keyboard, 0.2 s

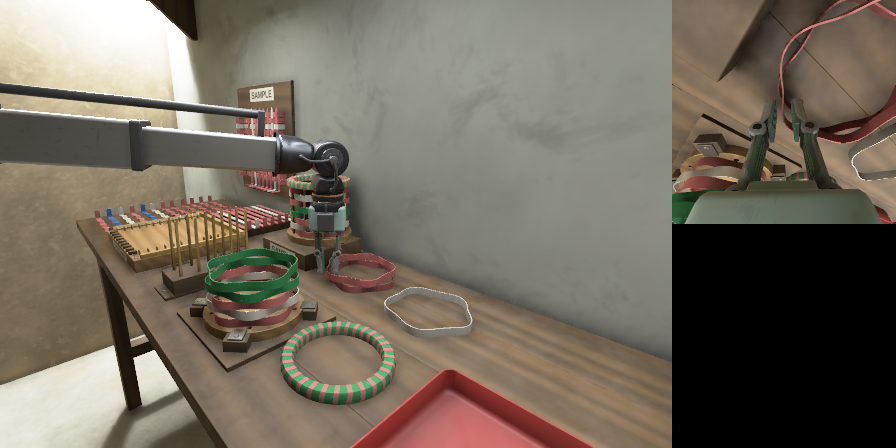R -16 292 686, 0 100 0, 100 0 -8, 17. Base. Camera 327, 0 28 96, 100 0 0

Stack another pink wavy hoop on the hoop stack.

> x17
